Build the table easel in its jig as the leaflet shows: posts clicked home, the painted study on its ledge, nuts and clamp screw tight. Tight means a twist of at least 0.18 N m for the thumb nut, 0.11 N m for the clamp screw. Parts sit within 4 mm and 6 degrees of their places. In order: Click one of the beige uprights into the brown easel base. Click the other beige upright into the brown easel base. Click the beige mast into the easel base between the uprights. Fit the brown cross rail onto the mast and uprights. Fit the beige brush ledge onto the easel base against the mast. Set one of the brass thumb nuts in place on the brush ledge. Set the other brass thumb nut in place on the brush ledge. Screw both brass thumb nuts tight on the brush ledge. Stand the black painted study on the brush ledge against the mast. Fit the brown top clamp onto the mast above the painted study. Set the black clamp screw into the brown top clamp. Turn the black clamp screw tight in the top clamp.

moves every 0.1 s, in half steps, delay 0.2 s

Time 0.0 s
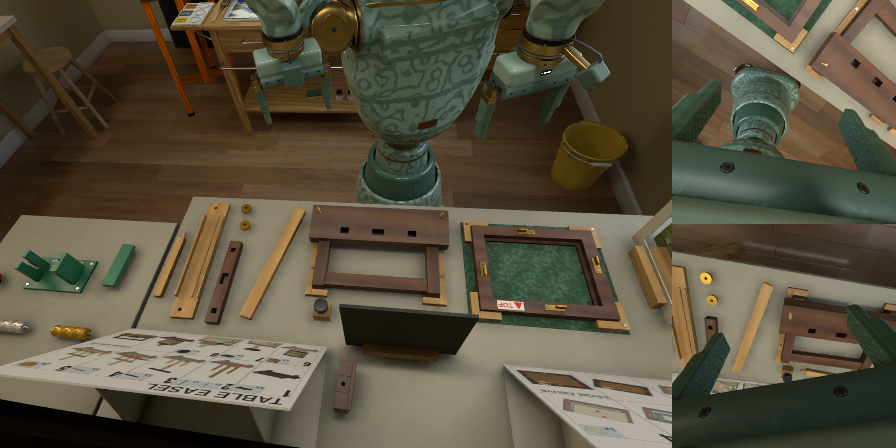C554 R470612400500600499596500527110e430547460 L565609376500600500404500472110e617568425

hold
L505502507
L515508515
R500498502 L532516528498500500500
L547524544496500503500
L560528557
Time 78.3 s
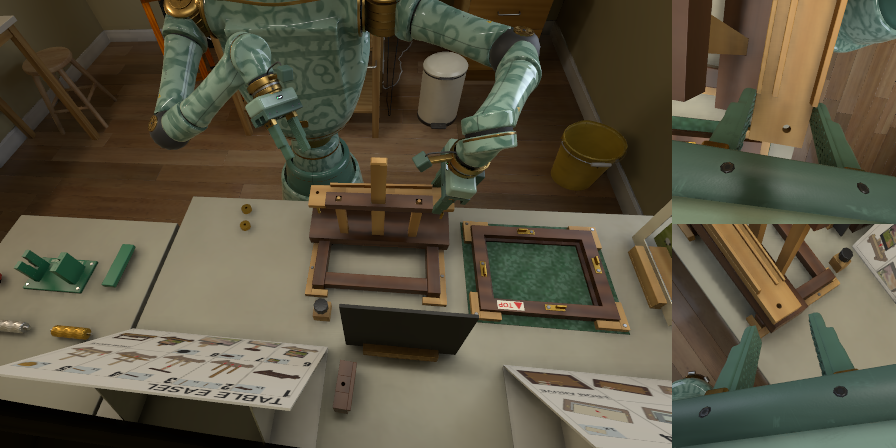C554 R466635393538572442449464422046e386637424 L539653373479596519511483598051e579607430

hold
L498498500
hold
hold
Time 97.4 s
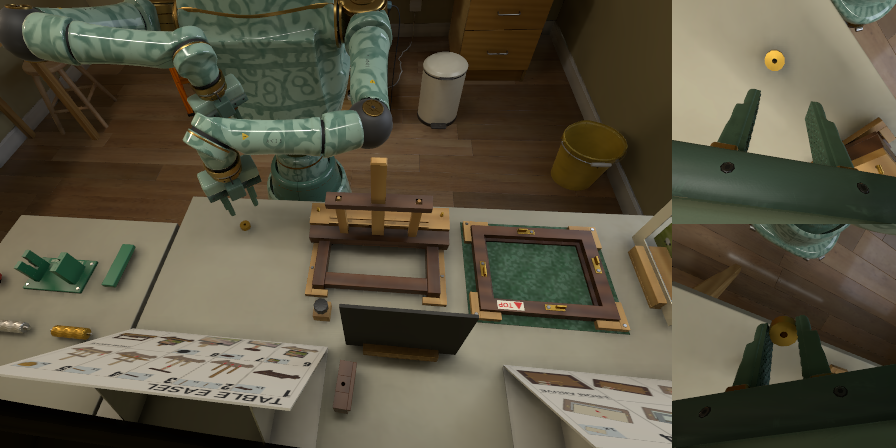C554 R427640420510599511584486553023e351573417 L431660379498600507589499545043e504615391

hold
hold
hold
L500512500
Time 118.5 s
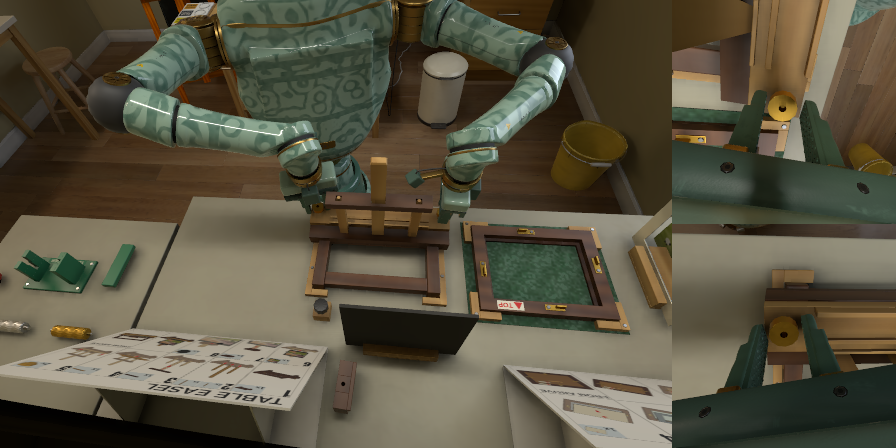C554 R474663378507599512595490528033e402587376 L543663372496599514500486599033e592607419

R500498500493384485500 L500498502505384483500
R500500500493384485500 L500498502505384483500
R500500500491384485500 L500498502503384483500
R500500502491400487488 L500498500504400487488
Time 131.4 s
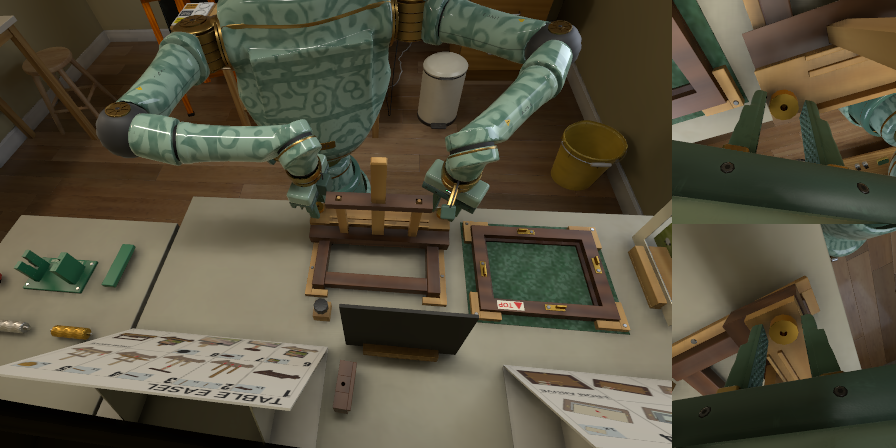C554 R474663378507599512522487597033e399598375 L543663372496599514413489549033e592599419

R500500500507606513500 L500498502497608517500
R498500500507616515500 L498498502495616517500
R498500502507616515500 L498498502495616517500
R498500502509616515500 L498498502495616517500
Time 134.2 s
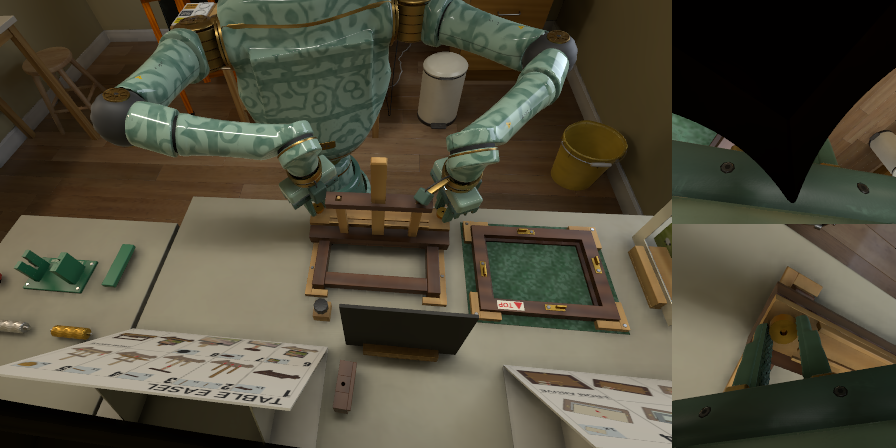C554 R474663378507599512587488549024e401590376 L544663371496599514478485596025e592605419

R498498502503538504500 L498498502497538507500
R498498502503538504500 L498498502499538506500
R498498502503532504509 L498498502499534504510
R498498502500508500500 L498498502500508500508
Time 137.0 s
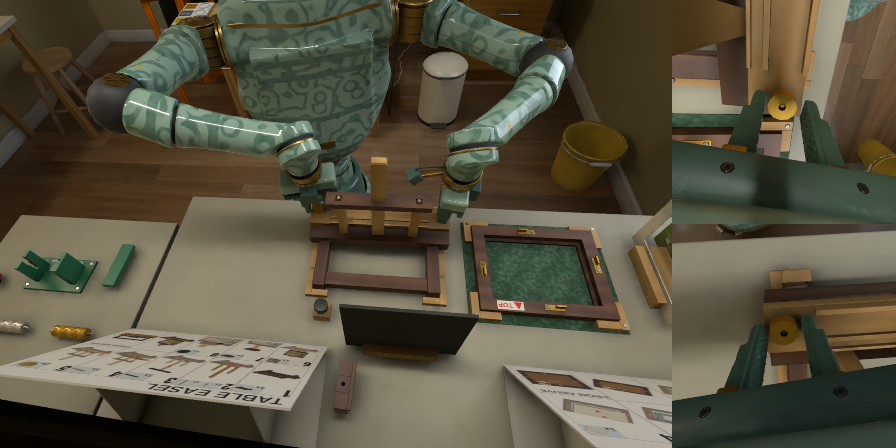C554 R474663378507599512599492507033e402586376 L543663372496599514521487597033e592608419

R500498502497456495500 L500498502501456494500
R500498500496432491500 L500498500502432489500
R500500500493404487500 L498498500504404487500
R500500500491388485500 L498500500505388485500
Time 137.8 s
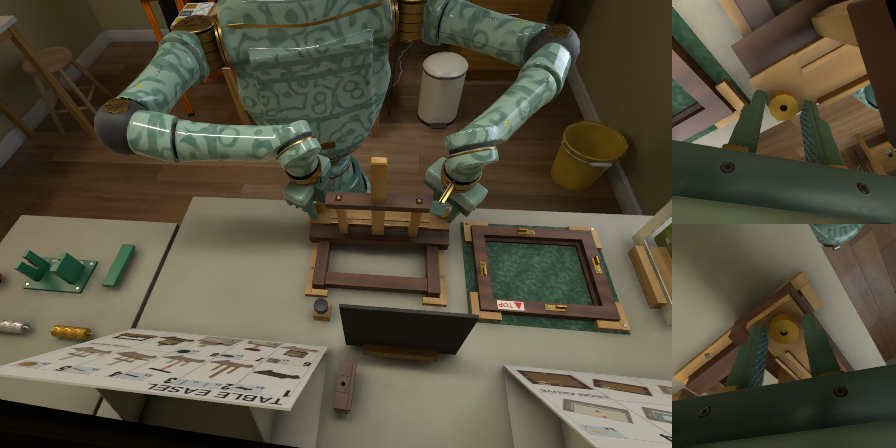C554 R474663378508599512542486590033e399597375 L543663371496599514426488566033e592601419

R500500500504562507500 L500500500498562509500
R500500500507606513500 L500500502497606515500
R500500500507610515500 L498500502495610517497
R500498500497472496500 L500500500501472496500
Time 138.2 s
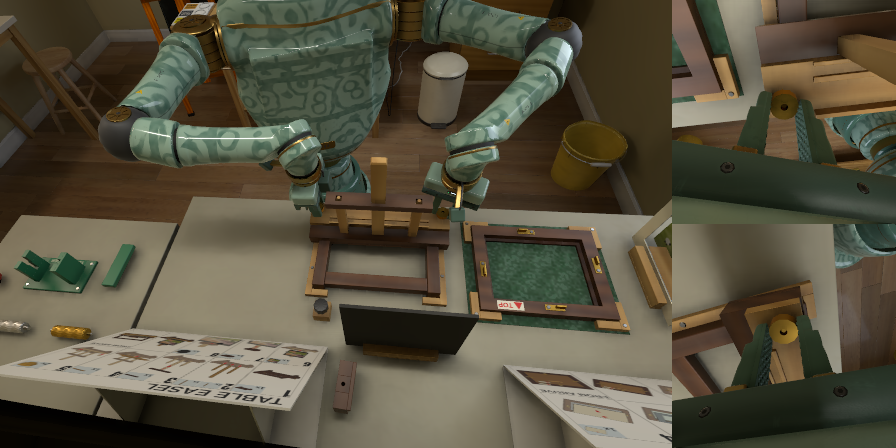C554 R474663378507599512522487597025e399598375 L543663371496599514414490549024e591599419

R500498502
hold
hold
hold
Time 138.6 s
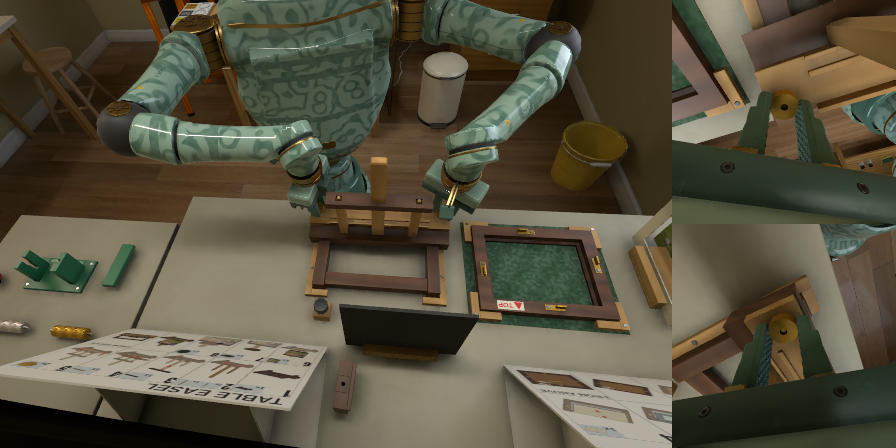C554 R474663378507599512531486594024e399597375 L543663371497599514418489557024e591600418

R500500500500498500490
hold
hold
hold
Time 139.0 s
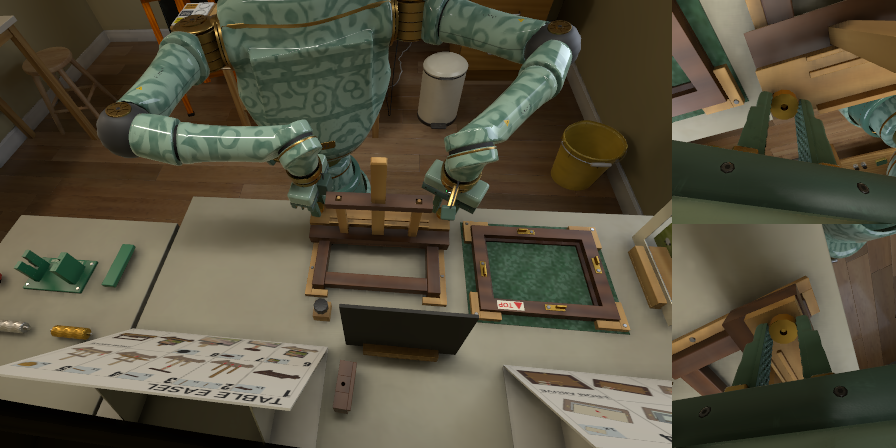C554 R474663378507599512530486594024e399597375 L543663371497599514418489556023e591600418

R500500500500504500500
R500500500500518502500
R500500500501530504500
R500500500503536504500
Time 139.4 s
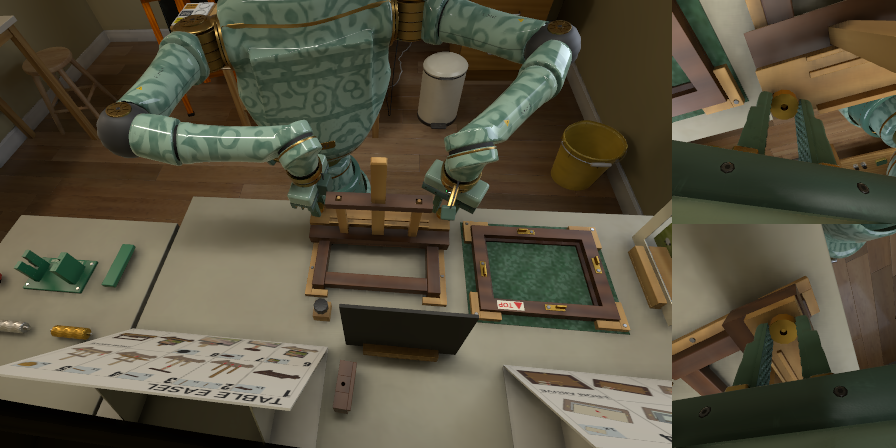C554 R474663378507599512532486594023e399597375 L543663371497599514418489556023e591600418

R500500500503536504500
R500500500503536504500
R500500500503536505500
R500500500503536505500
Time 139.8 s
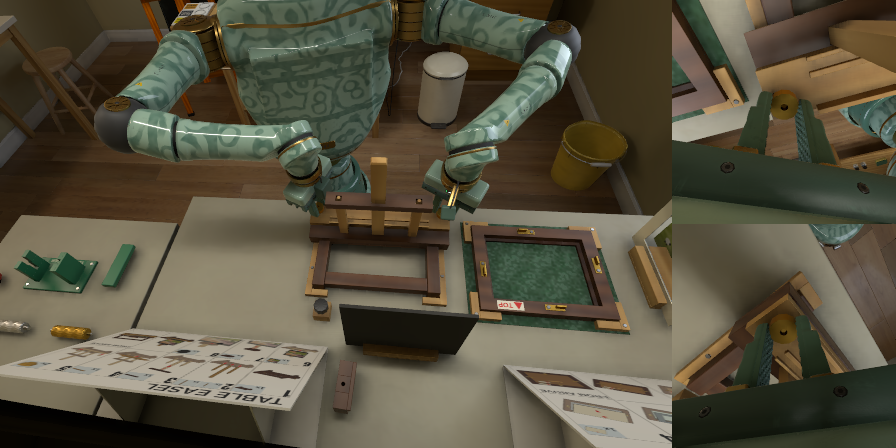C554 R474663378507599512558486581023e400594375 L543663371497599514418489556023e591600418

R500500500503536504500
R500500500503536504500
R500500500503534504500
R500500500502526502500
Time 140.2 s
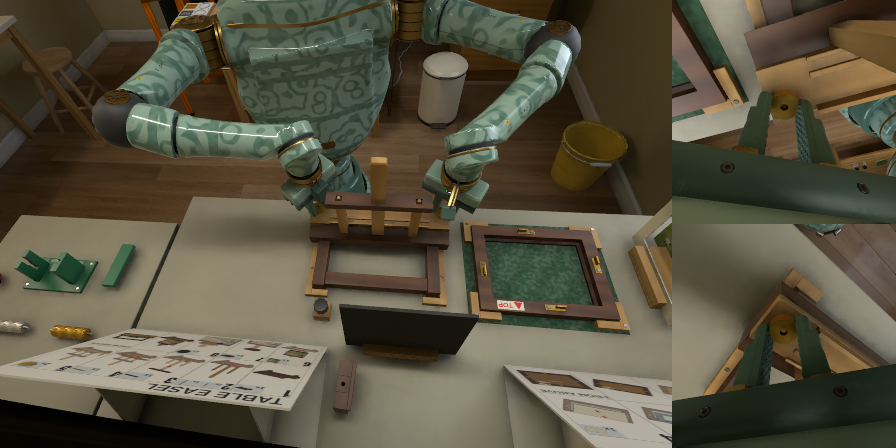C554 R474663378507599512574487566023e401592375 L543663371497599514418489556023e591600418

R500500500500498500500
hold
hold
hold
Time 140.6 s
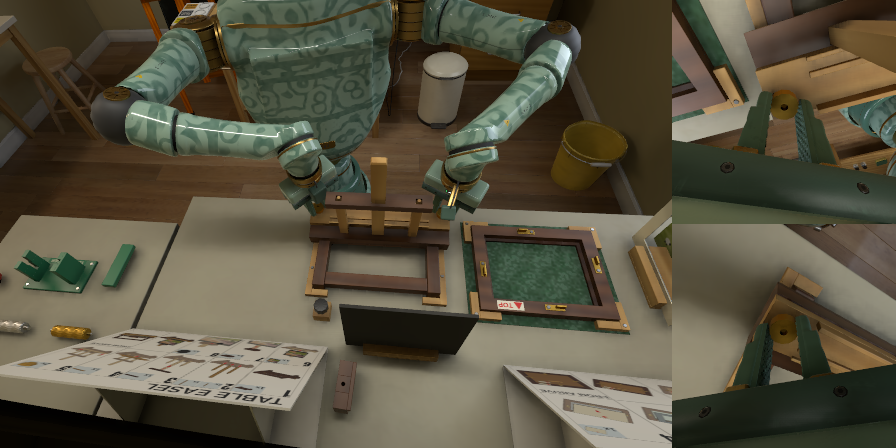C554 R474663378507599512580487558023e401591376 L543663371497599514418489556023e591600418

hold
R500500500500508500500
R498500502500516502500
R498500502500514502500
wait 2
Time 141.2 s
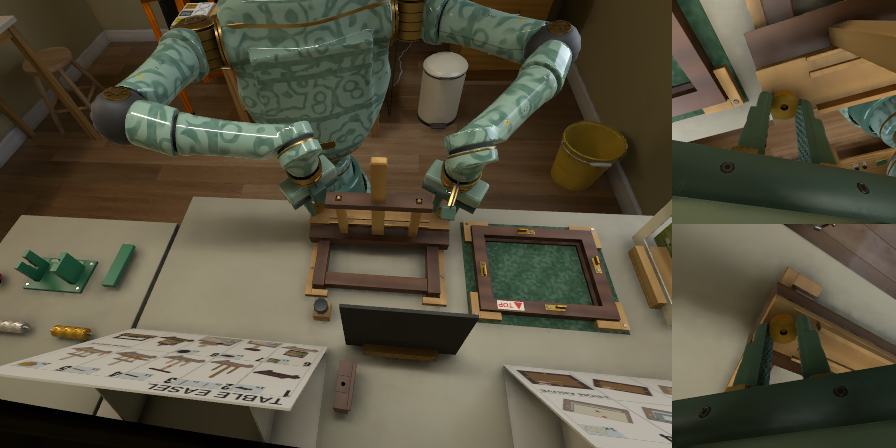C554 R474663378507599512583487555023e401590376 L543663371497599514418489556023e591600418

L500500500500500500509
hold
L500500500
hold
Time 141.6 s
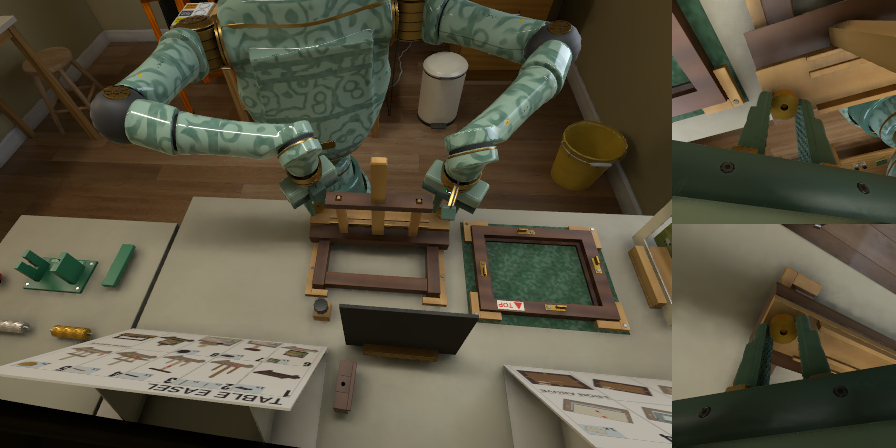C554 R474663378507599512584488553023e401590376 L544663371497599514418489556032e591600418

L500498502500506500488
L498498502499534504500
L500500500498566509500
L500500500496584513500
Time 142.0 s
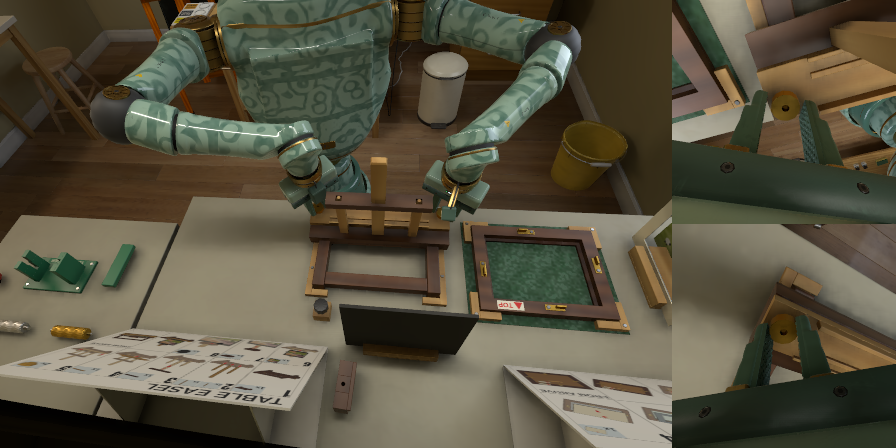C554 R474663378507599512584488553023e401590376 L543663371497599515419489557023e591600418

L500500500496584513500
L500500500498566509500
L500498500497544507500
L500498500497532505500
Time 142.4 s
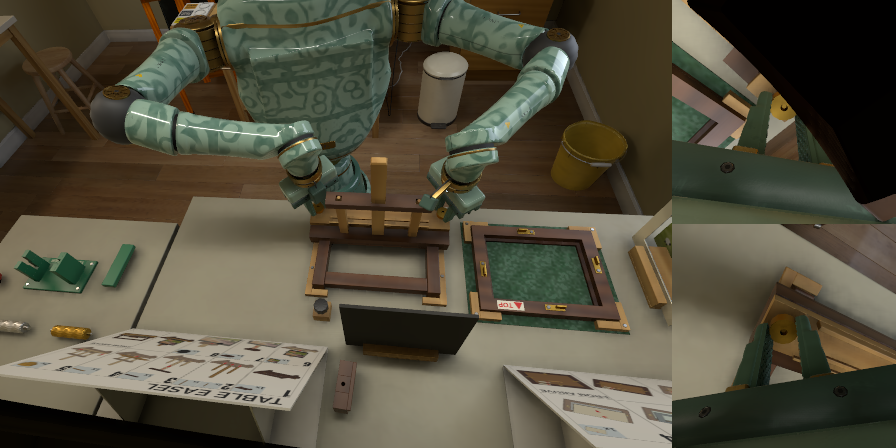C554 R474663378507599512584488553023e401590376 L543663371496599515460485590023e592604419

L500498500499530504500
R500498502500500500500 L500498502500492498500
hold
hold
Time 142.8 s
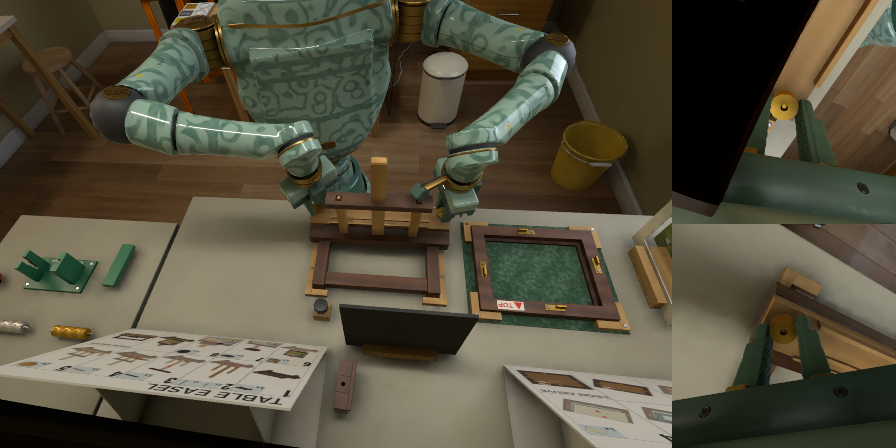C554 R474663378507599512584488553023e401590376 L543663371496599515487485598024e592606419

hold
hold
L498498500500498500490
hold
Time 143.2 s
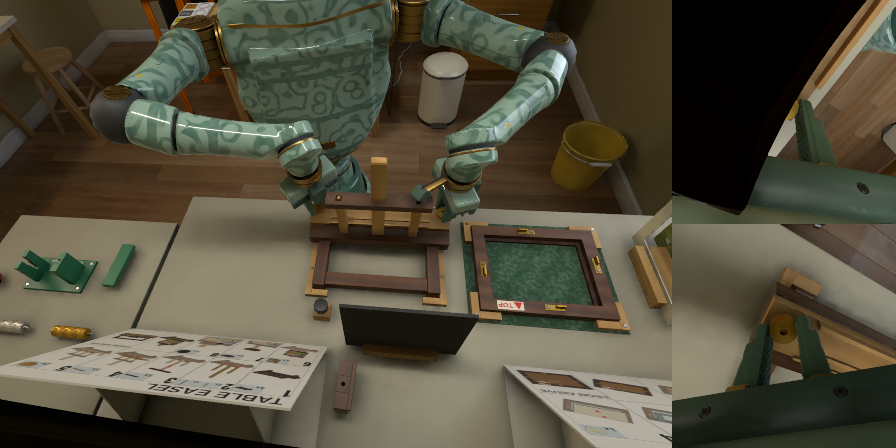C554 R474663378507599512584488553023e401590376 L544663371497599514478485596023e592605419

hold
hold
L498498500500506502500
L498498500501518504500
L498498500499530504500
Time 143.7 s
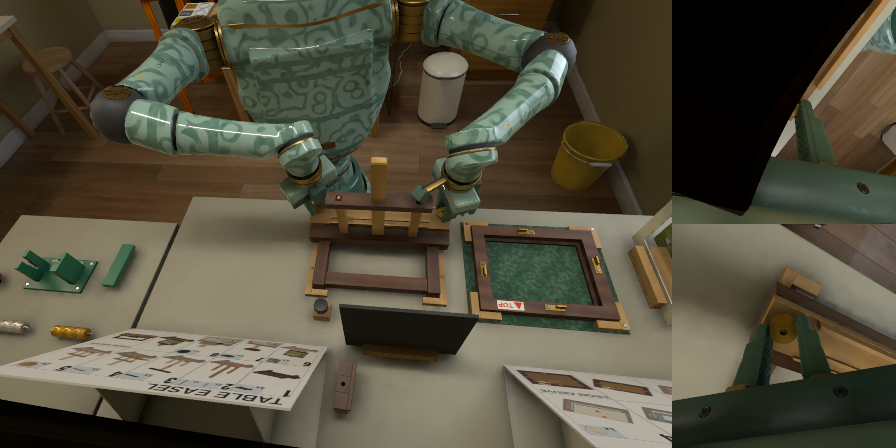C554 R474663378507599512584488553023e401590376 L544663371497599514478485596023e592605419

L498498500499536506500
L498498500497534507500
L498498502497526505500
L498498502498520502500
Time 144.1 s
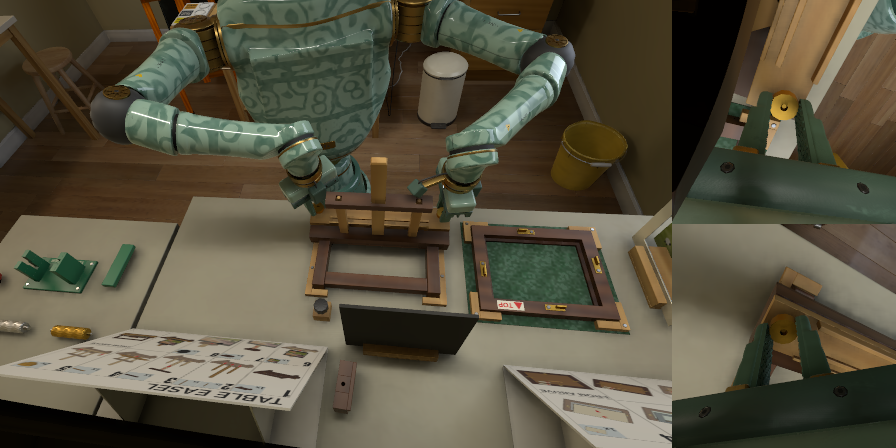C554 R474663378507599512584488553023e401590376 L543663371496599515497485599023e591606419

L500498502502492500500
hold
L500498502500492498500
hold
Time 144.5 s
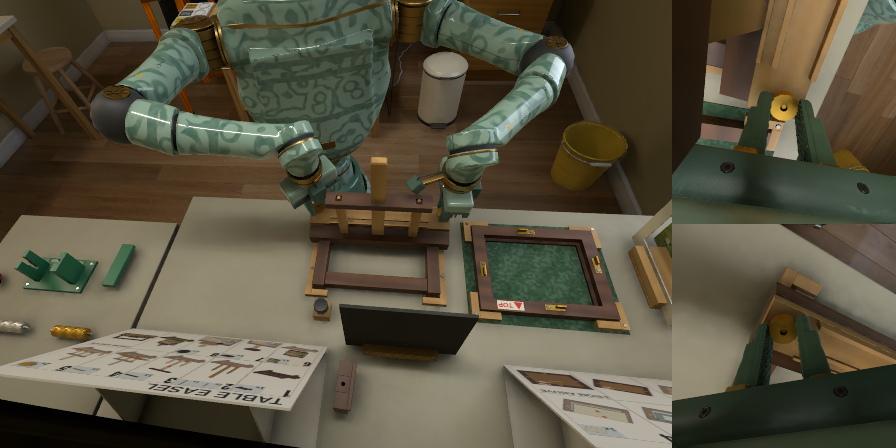C554 R474663378507599512584488553023e401590376 L543663371496599515501485599023e591607419

hold
L500498502498508502500
L500498502498518502500
hold
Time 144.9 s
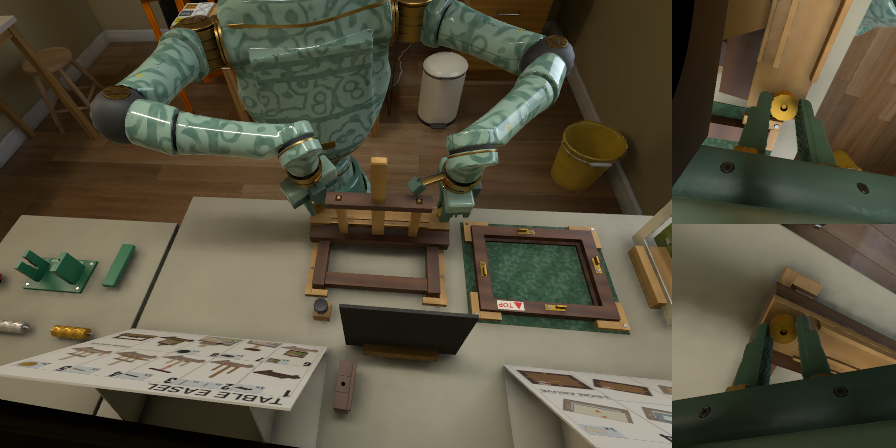C554 R474663378507599512584488553023e401590376 L543663371496599515501485599023e591607419

L500498502500508500500
hold
hold
R500498502500500500514 L500498502500504500514
hold
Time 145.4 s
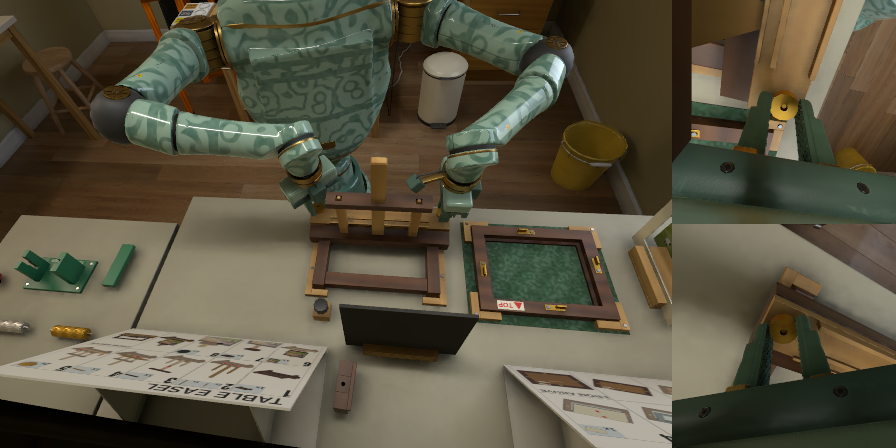C554 R474663378507599512584488553023e401590376 L543663371496599515508485599023e592607419

hold
R498500500 L498500502
hold
hold
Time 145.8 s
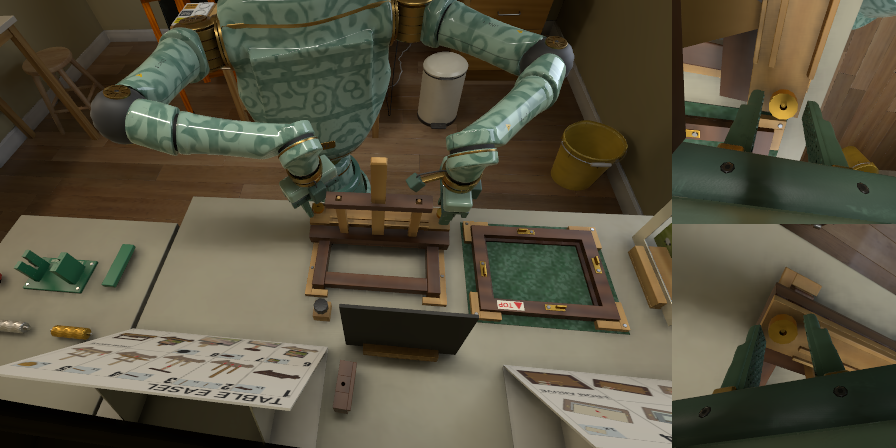C554 R474663378507599512584488553037e401590376 L544663371497599515509485598037e591607419

hold
R500490500 L500490500
R500478498 L502476498498500500500
R496458489497494496500 L501454496492504502500
R491442477495488493500 L502434498486512503500
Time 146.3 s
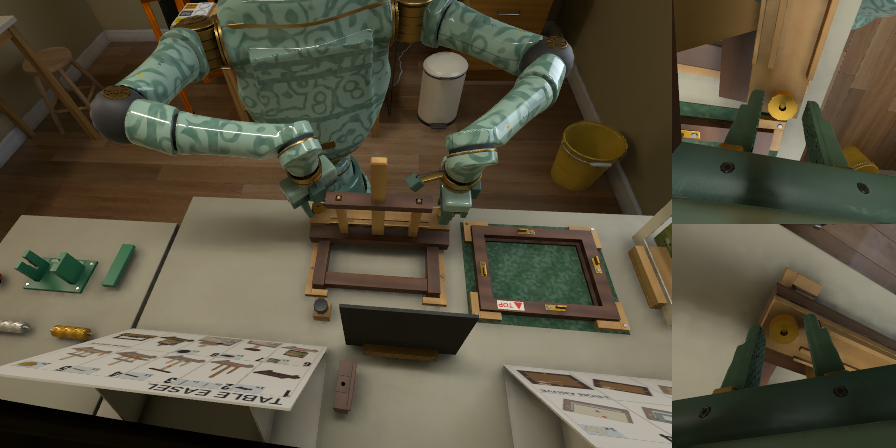C554 R474661378507599512584488553037e401589376 L543662371497599515509485598037e592606419

R489434457491478484500 L503420505476524501500
R490434439485468476500 L503414516465532501500
R493442422482462471500 L505416524463536499500
R498448411479462467500 L504420530465536499500
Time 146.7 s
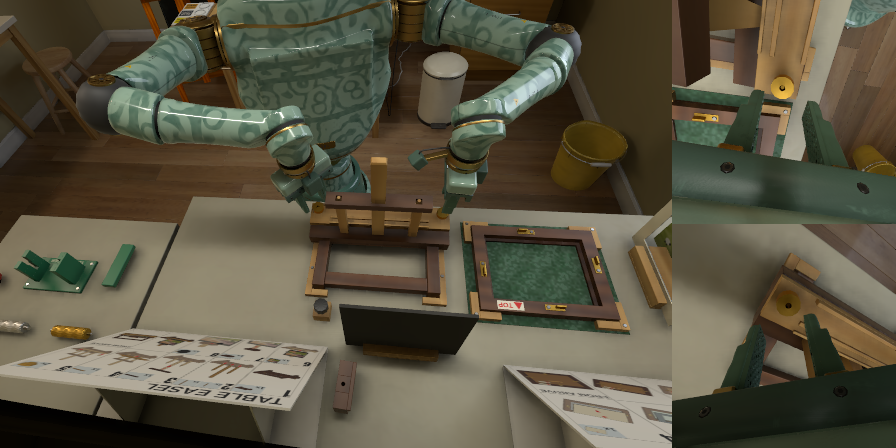C554 R473651373512599509578485561037e396586378 L544650371496600505518495598037e594602422

R506454397478462464500 L503424534466536495500
R511458392476464462500 L502424538468534492500
R516462389474466462500 L500426541469534490500
R521466390474470462500 L498432539472532491500
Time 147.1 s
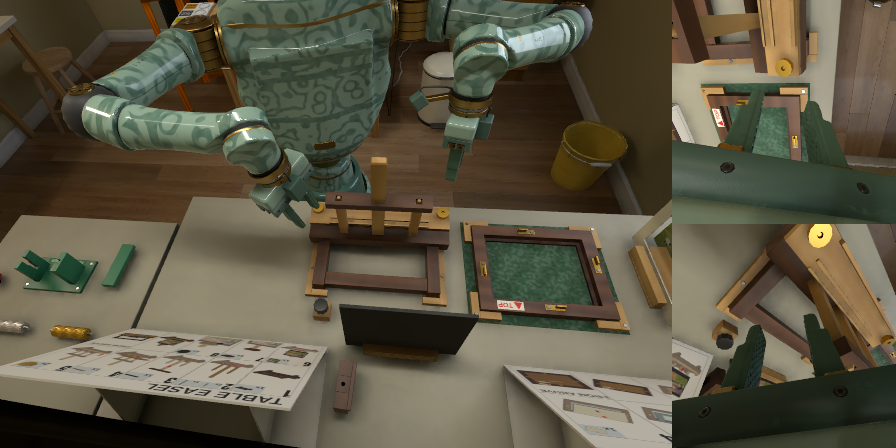C554 R472640355533594501554480582037e387592379 L545633377496598480543520588037e601597432

R527466391474472462500 L498448531478524492500
R529466390473474465500 L498466521487516495500
R534466393471476467500 L500482508
R535466399473480469500
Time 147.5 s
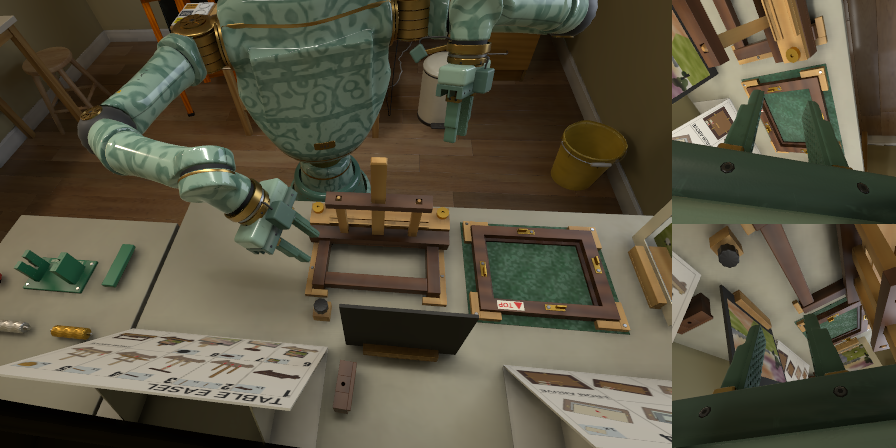C554 R475632331557582496529484594037e389601378 L544620385496592461562533571037e605594441

R530474425479486476500 L500500500500500500500
R519482451485492485500
R510490480492496491500
hold
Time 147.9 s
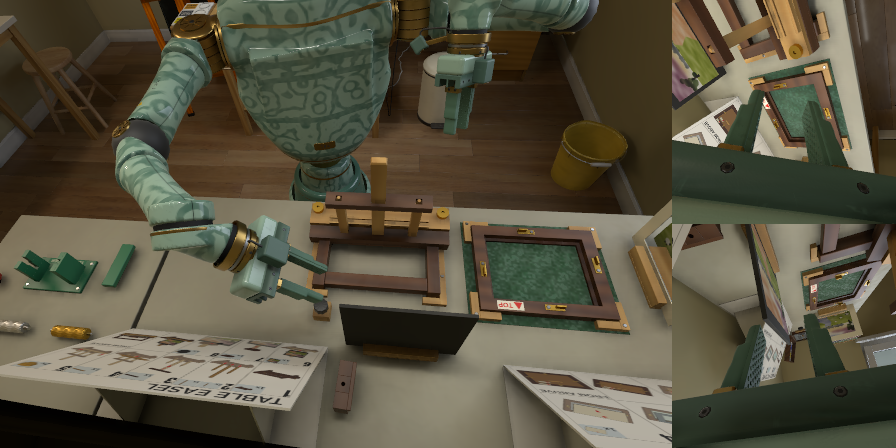C554 R481626311574567493512497599037e402606375 L544617385496591459565534568037e605593442

hold
hold
R510508498500502500500
R519520494500504500500
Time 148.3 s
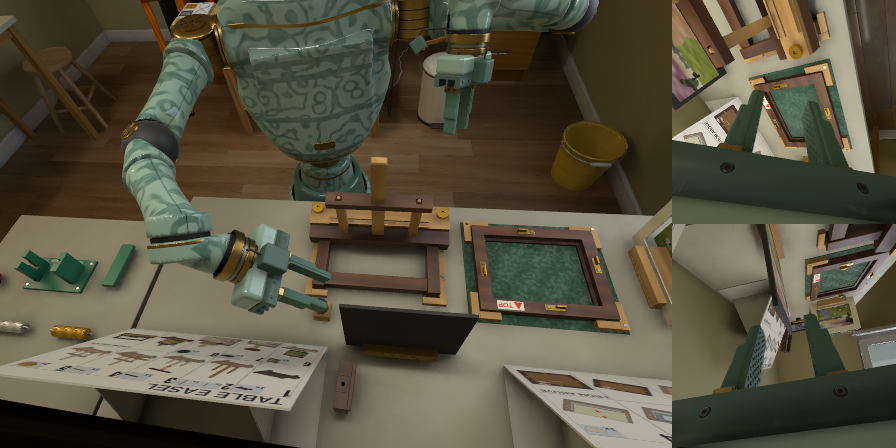C554 R482625309577564492510500599037e405606374 L544617385496591458565534568037e605593442

R531532492
R539538490498504502500
R541536492
R536530495
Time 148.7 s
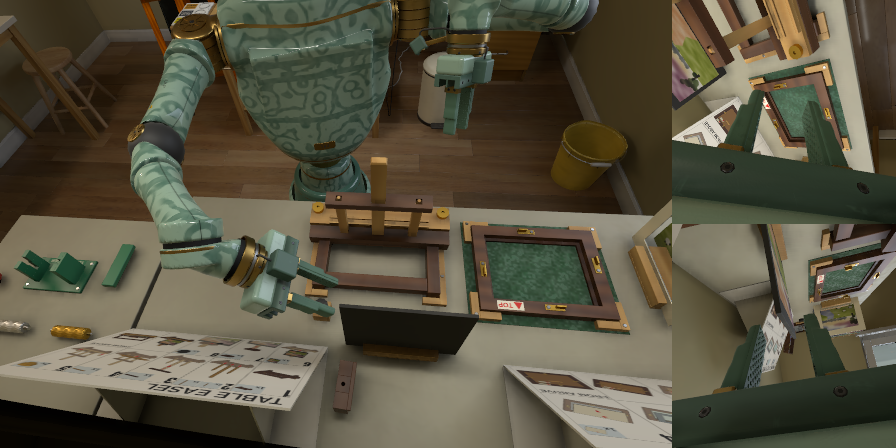C554 R486629307576564491512500599037e409608374 L544617385496591459565534568037e605593442

R528522498
R518516498
R510508500
hold
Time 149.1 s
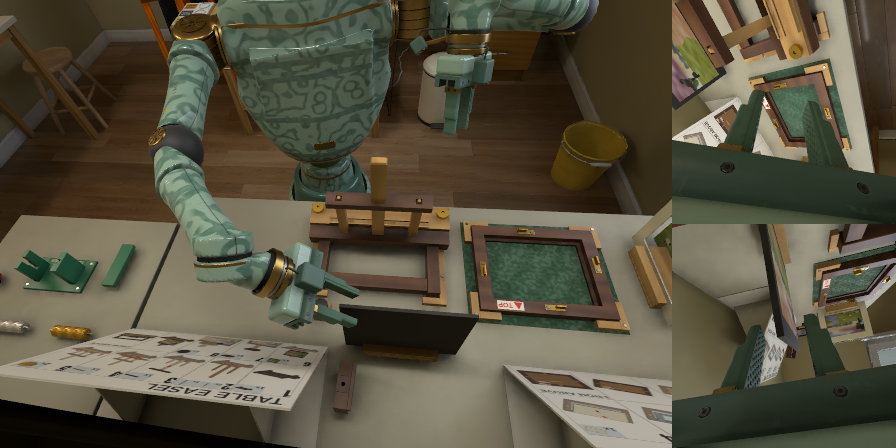C554 R493636306576565490513501599037e417610374 L544617385496591459565534568037e605593442

hold
hold
R498498500500500500463
hold
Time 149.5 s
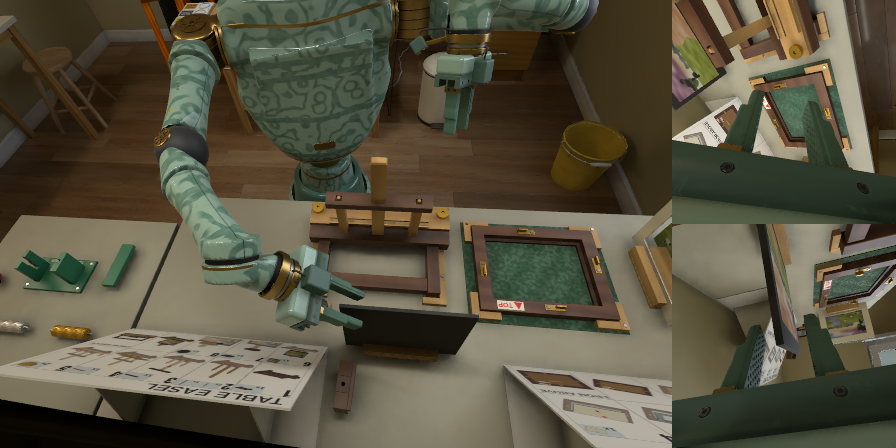C554 R494637306576565489513501599037e418610374 L544617385496591459565534568037e605593442

hold
hold
hold
hold
hold
